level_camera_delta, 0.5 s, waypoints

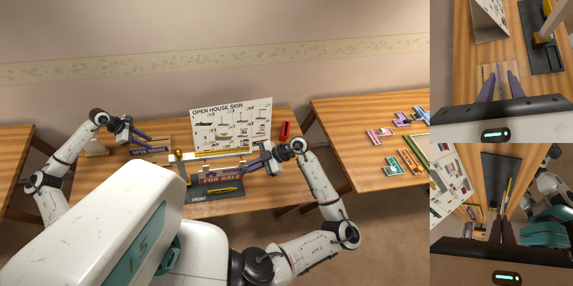R 126 778 315, -71 70 -10, 14 0 -99, 4. L -306 853 491, 49 87 7, 16 -1 -99, 35. Base. Camera 1008, 2 87 50, 100 -2 0

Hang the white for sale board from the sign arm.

R500498504500500501496 L500500500 B500500500
